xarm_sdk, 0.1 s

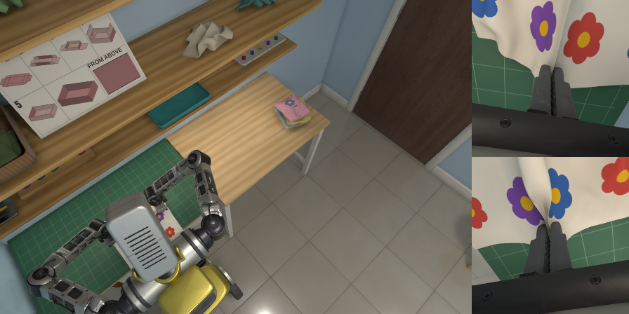R 414 -134 824, 3 0 -100, 99 -11 3, 3. L 443 129 829, 2 0 -100, -99 11 -2, 2. Base. Camera -280 -73 2303, 38 -32 -86, -68 -73 -3
right.set_servo_cartesian([414.4, -133.9, 824.1, 178.5, -0.1, 83.6])
right.set_gripper_position(24)
left.set_servo_cartesian([443.1, 128.5, 829.1, -178.6, -0.1, -96.6])
left.set_gripper_position(19)
base.move(0.0, 0.0, 0.0)

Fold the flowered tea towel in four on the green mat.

right.set_servo_cartesian([419.9, -134.2, 858.0, 176.3, -0.1, 84.1])
right.set_gripper_position(0)
left.set_servo_cartesian([446.1, 128.8, 866.2, -176.5, -0.1, -96.1])
left.set_gripper_position(6)
base.move(0.1, 0.0, 0.0)
